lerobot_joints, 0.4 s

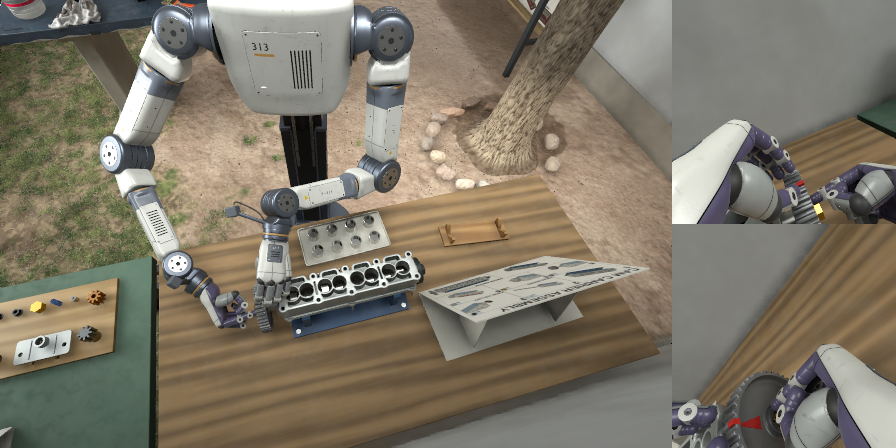R joints 30 38 -56 78 122 -23 28, 576 -86 101, -2 99 -12, 87 -5 -48, 0, tips 21 44 80, 18 45 123, 6 44 75, -10 40 66, -23 38 59. L joints 20 4 -51 103 -28 -68 73, 553 -63 174, 45 -28 -85, -89 -21 -40, 13, tips 16 -33 124, 21 -61 126, 4 -61 125, -12 -62 122, -28 -64 109. Torso joints 825. Base. Camera 795 109 950, -49 1 -87, 0 100 1
{"right_j1.pos": 30.1, "right_j2.pos": 38.4, "right_j3.pos": -56.0, "right_j4.pos": 77.7, "right_j5.pos": 121.9, "right_j6.pos": -23.3, "right_j7.pos": 28.2, "right_grip.pos": 0, "right_thumb_x.pos": 21.0, "right_thumb_y.pos": 43.8, "right_thumb_z.pos": 80.3, "right_index_x.pos": 17.7, "right_index_y.pos": 44.7, "right_index_z.pos": 123.4, "right_middle_x.pos": 6.0, "right_middle_y.pos": 43.8, "right_middle_z.pos": 74.6, "right_ring_x.pos": -10.0, "right_ring_y.pos": 39.8, "right_ring_z.pos": 66.3, "right_little_x.pos": -22.5, "right_little_y.pos": 38.4, "right_little_z.pos": 59.3, "left_j1.pos": 20.5, "left_j2.pos": 4.2, "left_j3.pos": -51.5, "left_j4.pos": 102.8, "left_j5.pos": -28.3, "left_j6.pos": -68.0, "left_j7.pos": 73.0, "left_grip.pos": 14, "left_thumb_x.pos": 15.6, "left_thumb_y.pos": -32.6, "left_thumb_z.pos": 124.0, "left_index_x.pos": 20.9, "left_index_y.pos": -60.7, "left_index_z.pos": 125.6, "left_middle_x.pos": 4.1, "left_middle_y.pos": -60.9, "left_middle_z.pos": 125.5, "left_ring_x.pos": -12.4, "left_ring_y.pos": -61.5, "left_ring_z.pos": 121.8, "left_little_x.pos": -27.9, "left_little_y.pos": -63.7, "left_little_z.pos": 109.2, "t1.pos": 825.2, "forward.pos": 0.0, "left.pos": 0.0, "turn_left.pos": 0.0}

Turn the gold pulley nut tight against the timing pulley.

{"right_j1.pos": 27.4, "right_j2.pos": 36.5, "right_j3.pos": -53.4, "right_j4.pos": 74.9, "right_j5.pos": 122.9, "right_j6.pos": -24.9, "right_j7.pos": 23.9, "right_grip.pos": 0, "right_thumb_x.pos": 21.4, "right_thumb_y.pos": 44.4, "right_thumb_z.pos": 80.3, "right_index_x.pos": 16.5, "right_index_y.pos": 50.8, "right_index_z.pos": 125.8, "right_middle_x.pos": 5.9, "right_middle_y.pos": 43.5, "right_middle_z.pos": 74.6, "right_ring_x.pos": -10.1, "right_ring_y.pos": 39.7, "right_ring_z.pos": 66.2, "right_little_x.pos": -22.5, "right_little_y.pos": 38.4, "right_little_z.pos": 59.2, "left_j1.pos": 20.4, "left_j2.pos": 4.3, "left_j3.pos": -51.5, "left_j4.pos": 101.7, "left_j5.pos": -28.5, "left_j6.pos": -67.4, "left_j7.pos": 73.4, "left_grip.pos": 21, "left_thumb_x.pos": 10.6, "left_thumb_y.pos": -25.2, "left_thumb_z.pos": 125.3, "left_index_x.pos": 20.9, "left_index_y.pos": -61.1, "left_index_z.pos": 125.6, "left_middle_x.pos": 4.1, "left_middle_y.pos": -60.9, "left_middle_z.pos": 125.5, "left_ring_x.pos": -12.4, "left_ring_y.pos": -61.5, "left_ring_z.pos": 121.1, "left_little_x.pos": -27.8, "left_little_y.pos": -63.6, "left_little_z.pos": 109.2, "t1.pos": 824.7, "forward.pos": 0.0, "left.pos": 0.0, "turn_left.pos": 0.0}
